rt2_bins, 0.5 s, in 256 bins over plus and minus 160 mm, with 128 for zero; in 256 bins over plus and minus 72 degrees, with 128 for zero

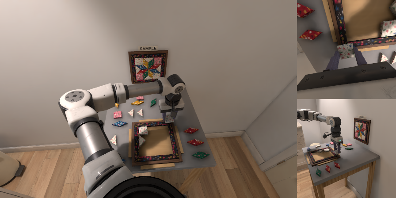R 676 -147 59, 1 0 -100, -9 100 0, 44. Base. Head -4 46. Camera 251 -6 641, 70 -5 -72, -8 -100 0

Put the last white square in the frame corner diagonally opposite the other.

0 28 147 123 128 128 121 164 128 128 128 128 128
